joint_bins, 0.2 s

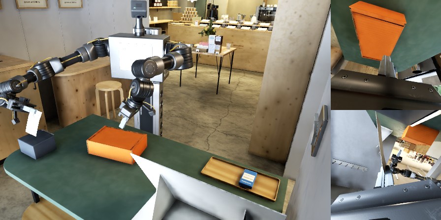R joints 67 43 -66 48 -42 65 8, 688 -295 198, 26 96 -2, -82 21 -53, 0. L joints 98 16 -102 54 -69 35 39, 661 126 174, -5 -47 -88, 99 -10 0, 0. Torso joints 665. Base. Camera 1512 514 672, -89 -20 -42, -23 97 2

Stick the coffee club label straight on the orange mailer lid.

110 128 157 163 127 97 131 1 128 128 128 129 128 128 128 0 128 128 128 128
